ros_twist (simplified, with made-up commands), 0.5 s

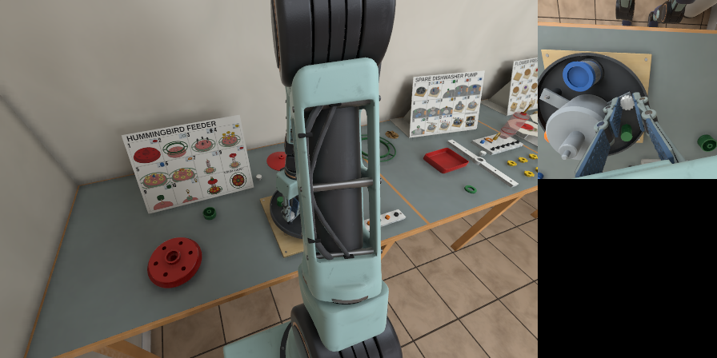R 405 -99 116, 0 1 -100, -32 95 0, 23. Base. Camera -3 110 727, 67 -22 -71, -31 -95 0

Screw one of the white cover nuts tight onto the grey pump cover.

twist: {linear: {x: 0.000, y: -0.001, z: 0.000}, angular: {x: -0.01, y: 0.00, z: -1.94}}
gripper: {position: 0.000}
cmd_vel: {linear: {x: 0.000, y: 0.000}, angular: {z: 0.000}}
